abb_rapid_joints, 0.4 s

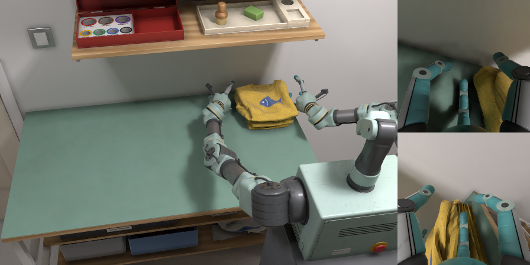R joints 82 23 -115 76 6 -58 -49, 782 -133 861, 98 8 -21, -20 -6 -98, 67, tips 0 -68 146, 28 16 147, -21 12 147. L joints 59 14 -36 36 -107 27 -75, 843 171 823, 86 -39 -33, 12 -47 88, 67, tips 0 68 147, 28 -16 147, -21 -12 147. Torso joints 283. Base. Camera -551 503 1993, 70 -11 -70, -14 -99 1
T_ROB_R: MoveAbsJ [82.1,22.9,-114.7,75.9,5.6,-58.2,-49.2], vmax, fine, tool0;
T_ROB_R: g_MoveTo 67.2;
T_ROB_R: Set_thumb [0.0,-68.1,146.4];
T_ROB_R: Set_index [28.1,16.1,146.8];
T_ROB_R: Set_middle [-21.2,12.1,146.6];
T_ROB_L: MoveAbsJ [58.7,13.6,-35.6,35.9,-106.9,26.7,-75.2], vmax, fine, tool0;
T_ROB_L: g_MoveTo 67.4;
T_ROB_L: Set_thumb [0.0,68.4,146.8];
T_ROB_L: Set_index [28.1,-16.3,147.1];
T_ROB_L: Set_middle [-20.9,-12.2,146.9];
Set_torso [283.0];
Set_base [0.0,0.0,0.0];

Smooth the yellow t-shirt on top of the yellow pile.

T_ROB_R: g_MoveTo 67.1;
T_ROB_R: Set_thumb [0.0,-67.8,146.7];
T_ROB_R: Set_index [28.7,16.3,147.0];
T_ROB_R: Set_middle [-21.4,12.0,146.5];
T_ROB_L: MoveAbsJ [58.6,13.3,-36.0,36.2,-107.8,26.2,-73.9], vmax, fine, tool0;
T_ROB_L: g_MoveTo 67.0;
T_ROB_L: Set_thumb [0.0,68.1,147.5];
T_ROB_L: Set_index [28.6,-16.2,146.6];
T_ROB_L: Set_middle [-21.2,-12.2,146.9];
